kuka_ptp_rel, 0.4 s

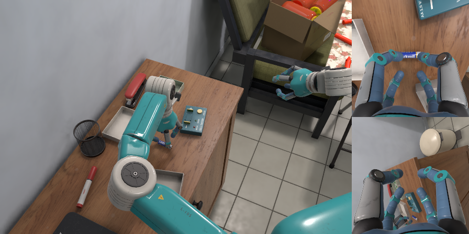R joints 101 55 -72 113 57 -70 -63, 576 -93 133, 74 22 -64, -64 55 -54, 38, tips 0 -26 123, 26 0 124, 0 26 123, -25 0 124. L joints 104 64 -90 79 -72 87 -59, 562 315 53, -1 1 -100, -7 -100 -1, 38, tips 0 25 123, 26 0 123, 0 -26 123, -26 0 123. Torso joints 257. Camera -46 456 926, 60 -18 -78, -33 -94 -4

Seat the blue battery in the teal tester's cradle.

R: PTP_REL {A1 -0.02, A2 0.04, A3 0.01, A4 0.07, A5 -0.02, A6 0.00, A7 0.04}
R: GRIP(38.1)
L: PTP_REL {A1 -1.18, A2 0.12, A3 -2.47, A4 1.66, A5 -0.30, A6 -3.72, A7 -0.09}
L: GRIP(38.1)
